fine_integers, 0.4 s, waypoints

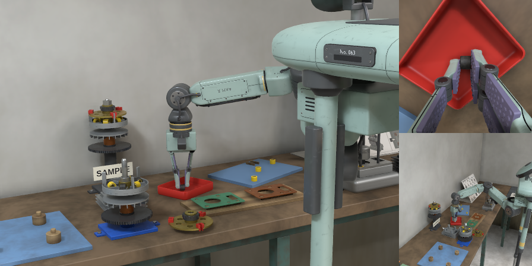R 765 64 833, 0 0 -100, 50 87 0, 14. Base. Camera -822 1003 1377, 83 -52 -21, -54 -84 -3
76516,6397,83315,8048,30346,48,1362,0,0,0

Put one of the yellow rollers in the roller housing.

76514,6421,83705,8041,30341,47,2807,5,2,-1
